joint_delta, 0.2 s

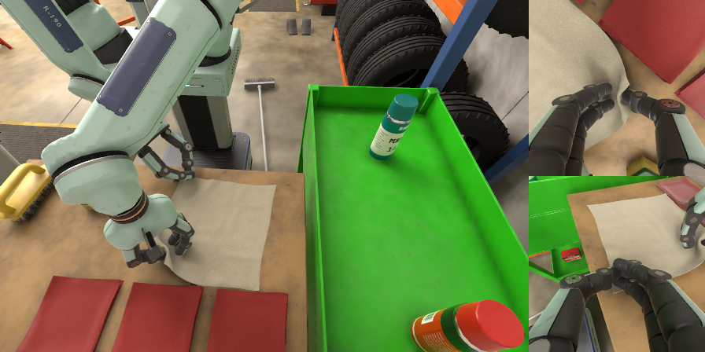R joints -38 55 -9 124 141 35 -103, 487 192 828, 30 64 -70, 91 -42 0, 0, tips 0 -4 174, 15 3 177, -15 3 175. L joints 14 57 28 79 148 -72 7, 688 202 823, -1 1 -100, 68 -73 -1, 13, tips 0 20 176, 15 -17 178, -15 -15 178. Torso joints 491. Camera 871 433 1345, -60 -6 -80, -8 100 -2

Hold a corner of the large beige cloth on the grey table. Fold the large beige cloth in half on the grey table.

R501507501498499500500500t500521487i500482490m500483492 L502501497502500498501492t500496501i500505500m500505500 T499
